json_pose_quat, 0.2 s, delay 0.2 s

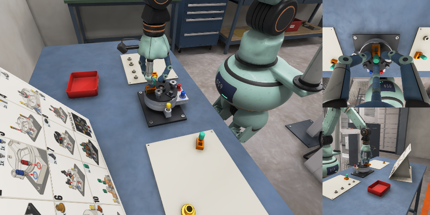R 431 67 126, 0 0 -100, -51 -86 0, 30, tips 0 -23 146, 20 11 146, -20 12 146. Base. Camera 565 538 453, -25 -69 -68, -95 30 4
{"arm": {"position": [0.431, 0.067, 0.126], "rotation": [0.000, 0.965, -0.262, 0.000], "gripper": 0.030, "thumb": [0.000, -0.023, 0.146], "index": [0.020, 0.011, 0.146], "middle": [-0.020, 0.012, 0.146]}, "base": [0.000, 0.000, 0.000]}

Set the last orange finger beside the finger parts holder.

{"arm": {"position": [0.432, 0.068, 0.126], "gripper": 0.022, "thumb": [0.000, -0.019, 0.146], "index": [0.016, 0.009, 0.146], "middle": [-0.017, 0.010, 0.146]}}
